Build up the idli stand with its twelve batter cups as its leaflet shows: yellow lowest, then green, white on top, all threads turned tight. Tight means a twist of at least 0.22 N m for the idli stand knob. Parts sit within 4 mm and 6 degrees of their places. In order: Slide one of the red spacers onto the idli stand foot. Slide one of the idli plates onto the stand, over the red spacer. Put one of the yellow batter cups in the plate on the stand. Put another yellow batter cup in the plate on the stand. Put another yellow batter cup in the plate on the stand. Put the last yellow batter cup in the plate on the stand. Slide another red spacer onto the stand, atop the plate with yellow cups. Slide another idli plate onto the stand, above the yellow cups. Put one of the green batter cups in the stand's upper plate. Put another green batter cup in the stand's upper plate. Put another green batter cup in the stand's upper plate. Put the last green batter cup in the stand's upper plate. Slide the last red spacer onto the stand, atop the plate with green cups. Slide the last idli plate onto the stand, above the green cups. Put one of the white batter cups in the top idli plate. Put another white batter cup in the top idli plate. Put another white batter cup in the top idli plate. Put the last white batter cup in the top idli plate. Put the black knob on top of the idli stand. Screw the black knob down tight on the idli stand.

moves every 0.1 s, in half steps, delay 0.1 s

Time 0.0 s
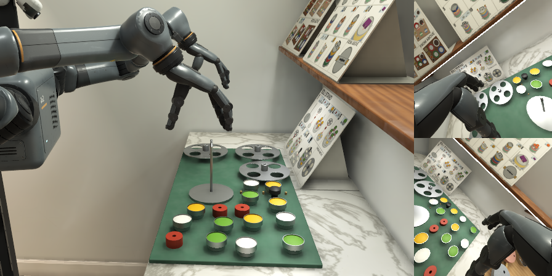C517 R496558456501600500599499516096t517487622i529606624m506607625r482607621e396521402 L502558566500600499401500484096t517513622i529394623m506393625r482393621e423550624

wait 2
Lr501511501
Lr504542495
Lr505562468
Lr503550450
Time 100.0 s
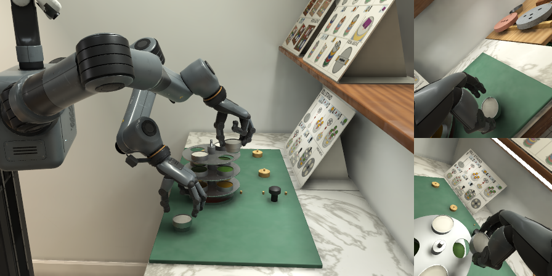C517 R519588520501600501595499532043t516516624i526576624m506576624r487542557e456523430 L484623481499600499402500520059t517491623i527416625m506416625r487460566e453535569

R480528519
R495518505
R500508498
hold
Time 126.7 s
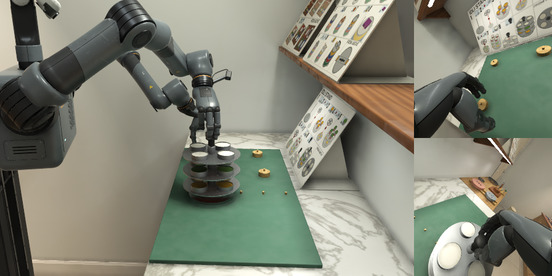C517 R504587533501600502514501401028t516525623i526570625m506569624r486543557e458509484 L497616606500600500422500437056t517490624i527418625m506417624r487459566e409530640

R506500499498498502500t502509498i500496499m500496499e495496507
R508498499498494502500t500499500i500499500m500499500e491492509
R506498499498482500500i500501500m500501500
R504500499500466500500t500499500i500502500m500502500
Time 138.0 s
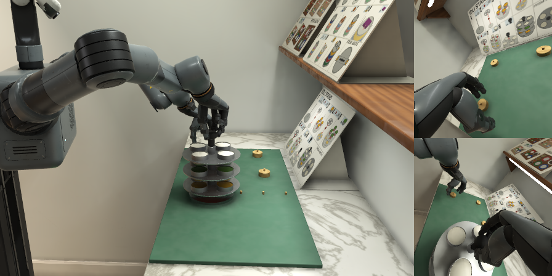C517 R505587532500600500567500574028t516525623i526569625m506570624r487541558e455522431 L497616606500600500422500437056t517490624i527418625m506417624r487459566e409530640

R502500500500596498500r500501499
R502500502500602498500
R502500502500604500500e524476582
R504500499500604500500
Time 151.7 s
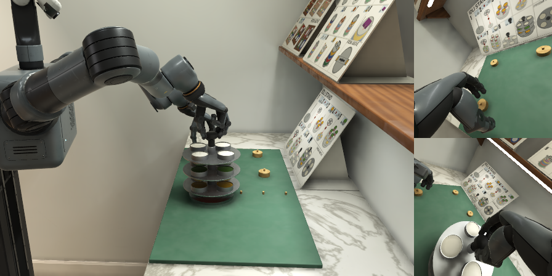C517 R505587532500600501592499540029t515525623i526570624m506569624r487542557e458521435 L497616606500600500422500438056t517490624i527418625m506417624r487459566e409530640

hold
R500498502
Rt504519495i499491498
R500498502500510500500t505529490i499486496m500488495
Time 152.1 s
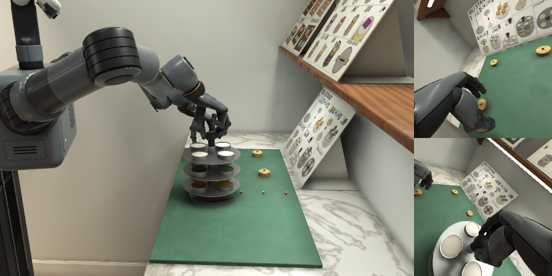C517 R505587532500600501592499540029t516524623i526570624m506569624r486543556e458521435 L497616606500600500422500438056t517490624i527418625m506417624r487459566e409530640

R500498502500526498500t505530489i499485496m500487495
R502498502498544498500t505531489i499484496m500486495
R502498502498560500500
R504498501500568500500e516482558
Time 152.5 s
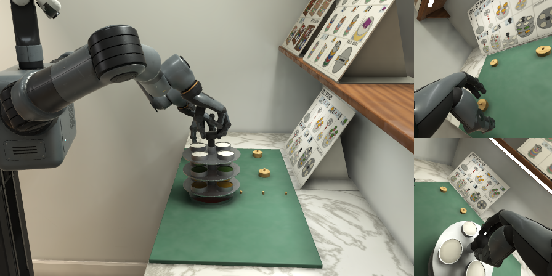C517 R504587532500600501599500517027t515525623i526570624m506568624r486543556e459520439 L497616606500600500422500437056t517490624i527418625m506417624r487459566e409530640

R504498501500570498500
R504498501498570498500
R506498499498570498500e512490569
R506498499498570498500t508532489
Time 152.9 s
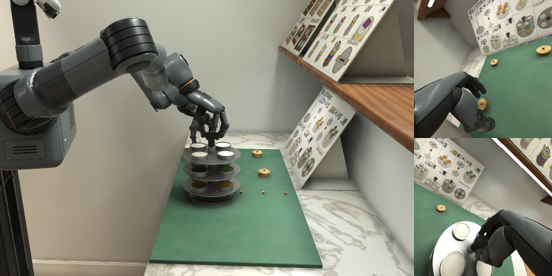C517 R505587533500600501594500466027t514525623i526569624m506568624r486543556e463518452 L497616606500600500422500437056t517490624i527418625m506417624r487459566e409530640

R506498499498570498500
R506496499498558500500
R506496497498542500500
R504498497498524498500
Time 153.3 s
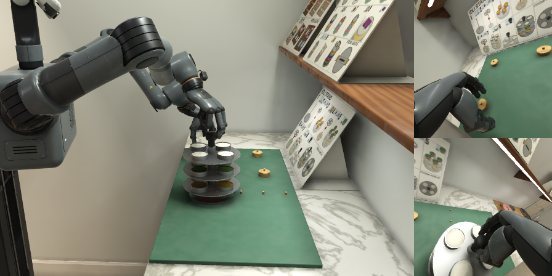C517 R505587533500600501570500428027t513525623i525568624m506569624r486543556e465517464 L497616606500600500422500437056t517490624i527418625m506417624r487459566e409530640

Rt511531489
R504496497500504500500
hold
hold
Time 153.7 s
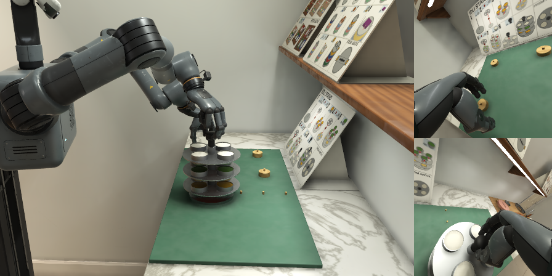C517 R505587533501600500565500424027t513525623i525568624m506569624r486543556e465518467 L497616606500600500422500437056t517490624i527418625m506417624r487459566e409530640

R504498497498510500500
R502498498498520500500t512531489i499487496e497496519
R502496500500524500500e493488525
R502496500500524498500e490482530
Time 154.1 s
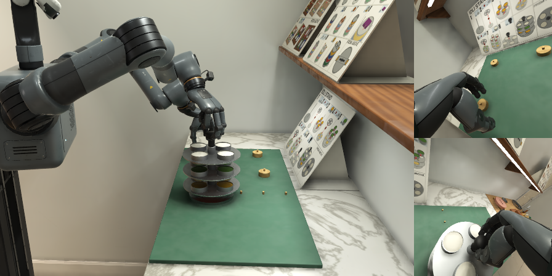C517 R505587533501600500558500418027t514525623i525568624m506569624r486543556e465518469 L497616606500600500422500437056t517490624i527418625m506417624r487459566e409530640

R502498500498518498500
hold
hold
Rt508519495i499491498m500491497
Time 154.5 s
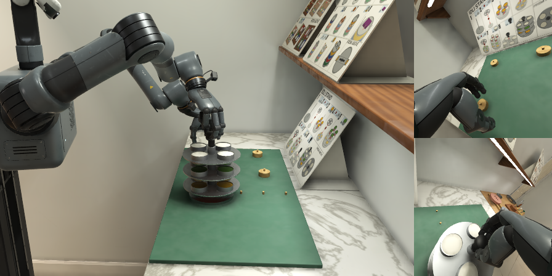C517 R505587533501600500550499414027t514525623i525568624m506569624r486543556e464516472 L497616606500600500422500438056t517490624i527418625m506417624r487459566e409530640

R502496500500504500500t501503500i500499500m500498500
Rt500499500i500501500m500501500
Rt500499500i500502500m500501500
Rt501499500i500502500m500502500
Rt501499500i500503500m500502500
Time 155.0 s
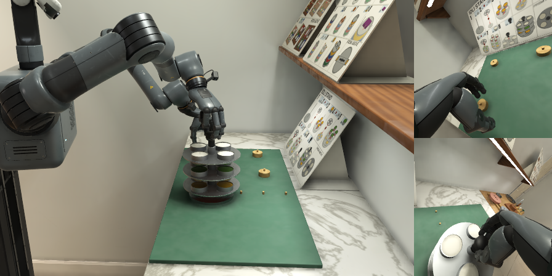C517 R505587533501600500549499413032t513522623i526570625m506571625r486543556e464516473 L497616606500600500422500438056t517490624i527418625m506417624r487459566e409530640

Rt501493500i501507500m500507499r500499503
R500496498500498500500t502488500i501512500m500512499r500499505
R498470498500492500500t502485500i501516500m500515500r500499505
R489442495500484500500t502485500i501516500m500515500r500499505e483468476
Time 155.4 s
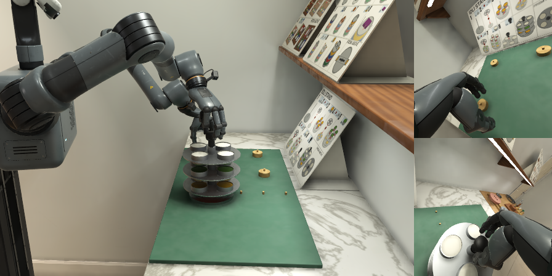C517 R505586533501600500550499413051t515513624i527580625m506581624r487542560e464515472 L497616606500600500422500438056t517490624i527418625m506417624r487459566e409530640

R465442481500476500500i501509500r500499505e475460451
R442456464502470502500r500499504e472464429
R429468453500466502500m500501500r500499503
R427474452500466502500
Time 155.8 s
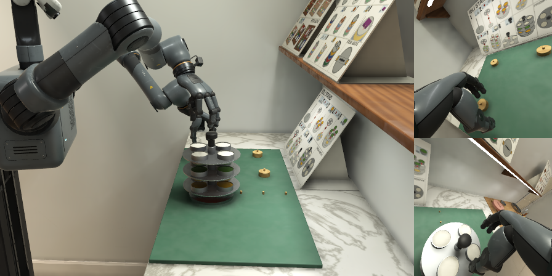C517 R496575528501600501566500425075t517501623i528592625m506593624r487541566e459508462 L497616606500600500422500437056t517490624i527418625m506417624r487459566e409530640

R425478452500466502500
R427480454500468502500
R438482460498472502500
R451486470498478502500
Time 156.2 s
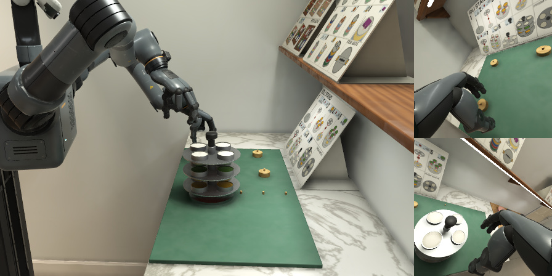C517 R480570518501600502583500444075t517501623i528592625m506592625r487540567e451505444 L497616606500600500422500438056t517490624i527418625m506417624r487459566e409530640

R473494484500488502500
hold
R500500502
hold
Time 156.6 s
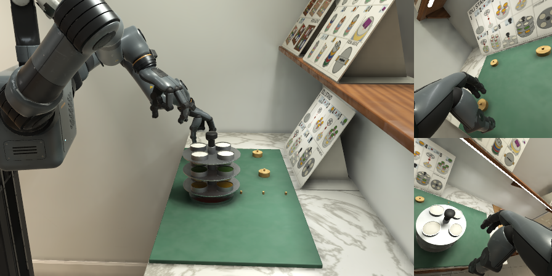C517 R475569515500600502587501450075t517501623i528592625m506592625r487540567e447505437 L497616606500600500422500438056t517490624i527418625m506417624r487459566e409530640

hold
hold
hold
hold
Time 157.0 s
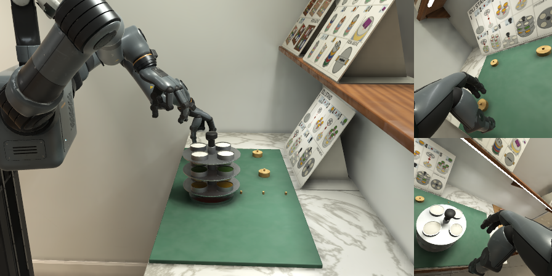C517 R475569515500600502587501450075t517501623i528592625m506592625r487540567e447505437 L497616606500600500422500437056t517490624i527418625m506417624r487459566e409530640

hold
hold
hold
hold
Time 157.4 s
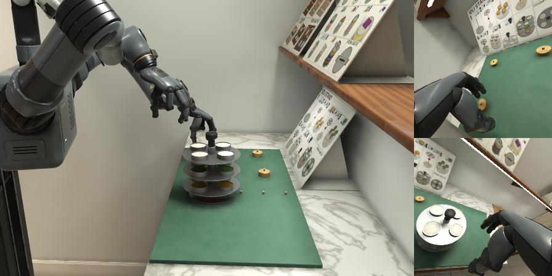C517 R475569515500600502587501450075t517501623i528592625m506592625r487540567e447505437 L497616606500600500422500438056t517490624i527418625m506417624r487459566e409530640

hold
hold
hold
hold
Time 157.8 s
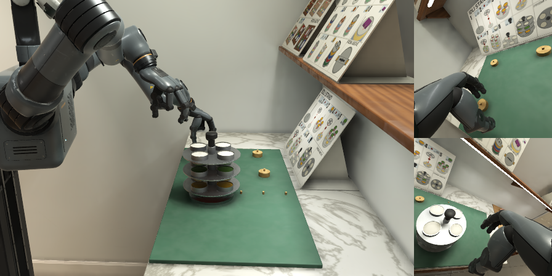C517 R475569515500600502587501450075t517501623i528592625m506592625r487540567e447505437 L497616606500600500422500438056t517490624i527418625m506417624r487459566e409530640

done
